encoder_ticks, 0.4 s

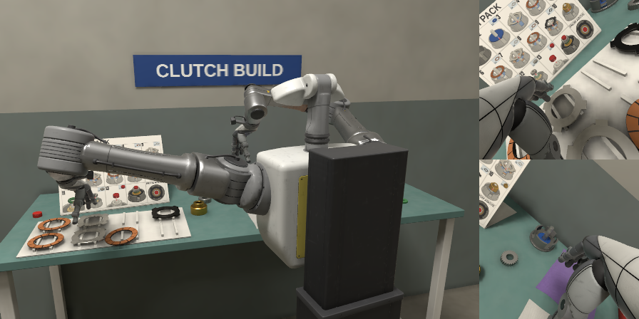R joints 101 42 -65 103 -108 94 -99, 562 16 213, 0 0 -100, 100 0 0, 104, tips 9 -10 133, 25 112 135, 7 113 135, -11 113 131. L joints 101 109 -115 104 112 -39 -13, 531 602 74, -4 -1 -100, -96 29 4, 104, tips 8 16 130, 27 -140 120, 6 -129 132, -15 -141 119. Torso joints 647. Base. Camera -757 542 564, 90 -36 -25, -37 -93 0
3194,2521,1312,3215,821,3120,917,104,9,-10,133,25,112,135,7,113,135,-11,113,131,3199,3286,734,3235,3325,1608,1898,104,8,16,130,27,-140,120,6,-129,132,-15,-141,119,647,0,0,2048

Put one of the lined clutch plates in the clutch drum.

3194,2521,1312,3215,822,3120,917,104,9,-10,133,25,112,135,7,113,135,-11,113,131,3204,3185,692,3038,3447,1596,1811,104,8,15,130,27,-143,117,6,-132,132,-15,-141,119,646,0,0,2048
